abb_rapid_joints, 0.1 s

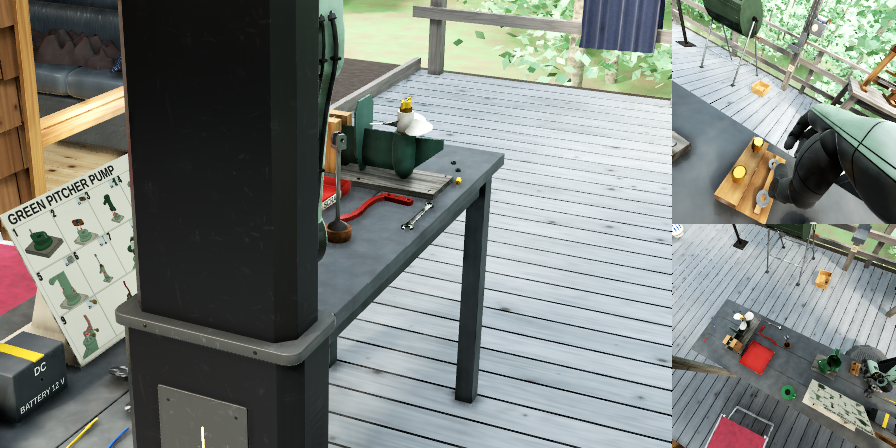R joints -68 -1 79 -28 -105 156, 299 213 823, 24 2 -97, 11 -99 0, 15, tips 23 32 129, 23 80 131, 8 52 90, -13 48 80. Torso joints 843. Base. Camera -1165 -638 1761, 84 39 -38, 43 -91 1
MoveAbsJ [-68.1,-1.4,79.1,-28.2,-105.4,155.6], vmax, fine, tool0;
g_MoveTo 14.9;
Set_thumb [22.6,32.3,129.0];
Set_index [23.3,80.2,130.7];
Set_middle [8.0,52.3,90.0];
Set_ring [-13.4,48.2,79.8];
Set_torso [842.9];
Set_base [0.0,0.0,0.0];

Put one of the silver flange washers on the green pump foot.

MoveAbsJ [-67.2,-0.2,74.1,-28.0,-101.9,157.0], vmax, fine, tool0;
g_MoveTo 15.1;
Set_thumb [22.6,32.2,129.0];
Set_index [23.0,80.5,129.9];
Set_middle [8.7,52.4,89.8];
Set_ring [-13.4,47.5,79.8];
Set_base [-0.1,0.0,0.0];
